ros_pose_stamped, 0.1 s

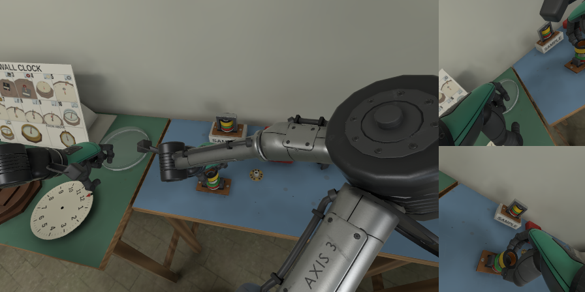R 466 -223 82, -2 -2 -100, 84 -54 -1, 37, tips 15 18 125, 24 70 125, 6 71 125, -10 42 56, -22 42 51. L 470 50 130, -1 0 -100, -96 29 1, 31, tips 16 -15 108, 16 -79 108, 6 -44 75, -10 -40 66, -21 -39 60. Base. Camera 136 -278 617, 61 3 -79, -8 -99 -10
right_pose: {position: {x: 0.4665, y: -0.2232, z: 0.0819}, orientation: {x: 0.879, y: 0.477, z: -0.014, w: 0.002}}
right_gripper: {position: 0.0367}
right_thumb: {thumb_x: 0.0148, thumb_y: 0.0183, thumb_z: 0.1245}
right_index: {index_x: 0.0239, index_y: 0.0695, index_z: 0.1252}
right_middle: {middle_x: 0.0061, middle_y: 0.0706, middle_z: 0.1251}
right_ring: {ring_x: -0.0105, ring_y: 0.0423, ring_z: 0.0562}
right_little: {little_x: -0.0219, little_y: 0.0420, little_z: 0.0508}
left_pose: {position: {x: 0.4702, y: 0.0499, z: 0.1305}, orientation: {x: 0.596, y: -0.803, z: -0.003, w: 0.003}}
left_gripper: {position: 0.0313}
left_thumb: {thumb_x: 0.0158, thumb_y: -0.0149, thumb_z: 0.1075}
left_index: {index_x: 0.0159, index_y: -0.0787, index_z: 0.1082}
left_middle: {middle_x: 0.0062, middle_y: -0.0439, middle_z: 0.0747}
left_ring: {ring_x: -0.0100, ring_y: -0.0403, ring_z: 0.0658}
left_little: {little_x: -0.0211, little_y: -0.0392, little_z: 0.0596}
base: {forward: 0.0000, left: 0.0000, turn_left: 0.000}

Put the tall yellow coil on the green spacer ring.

right_pose: {position: {x: 0.4667, y: -0.2232, z: 0.0795}, orientation: {x: 0.879, y: 0.477, z: -0.014, w: 0.002}}
right_gripper: {position: 0.0217}
right_thumb: {thumb_x: 0.0157, thumb_y: 0.0298, thumb_z: 0.1230}
right_index: {index_x: 0.0231, index_y: 0.0635, index_z: 0.1240}
right_middle: {middle_x: 0.0060, middle_y: 0.0655, middle_z: 0.1237}
right_ring: {ring_x: -0.0107, ring_y: 0.0425, ring_z: 0.0561}
right_little: {little_x: -0.0215, little_y: 0.0420, little_z: 0.0506}
left_gripper: {position: 0.0312}
left_thumb: {thumb_x: 0.0153, thumb_y: -0.0148, thumb_z: 0.1076}
left_index: {index_x: 0.0153, index_y: -0.0786, index_z: 0.1089}
left_middle: {middle_x: 0.0061, middle_y: -0.0438, middle_z: 0.0746}
left_ring: {ring_x: -0.0100, ring_y: -0.0403, ring_z: 0.0660}
left_little: {little_x: -0.0208, little_y: -0.0392, little_z: 0.0595}
